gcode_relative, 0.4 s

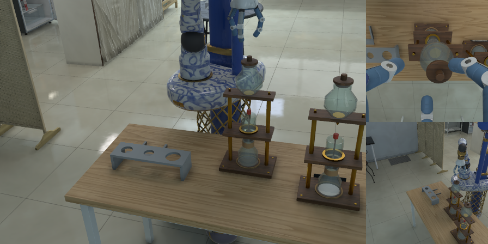R 251 392 510, 1 1 -100, 14 99 1, 65, tips 0 -42 147, 35 20 147, -35 20 147. Base. Camera 1404 1160 957, -64 -60 -49, -66 75 -7

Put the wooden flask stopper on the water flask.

G91 G1 X-33.7 Y-53.4 Z10.6 A-0.1 B-0.3 C0.5 S79.0
